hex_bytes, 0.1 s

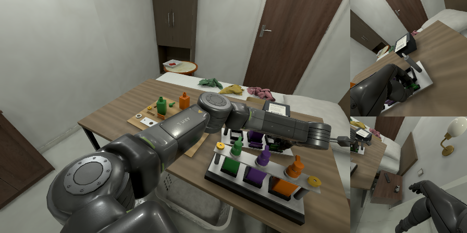R 483 207 -149, 0 100 0, 81 0 59, 96, tips 15 -12 123, 21 106 124, 4 106 125, -13 107 122, -28 104 102. L 432 505 411, 1 100 8, -23 8 -97, 1, tips 15 -39 124, 23 -55 125, 6 -56 125, -10 -43 56, -22 -42 51. Base. Head 54 37. Camera 1397, -2 62 78, 100 3 0

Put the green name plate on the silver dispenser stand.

800800800800800800000800800800800800800800800800800800800800800800800800800800800800FA3800800800800800800800800800800800800800800800800800800800800
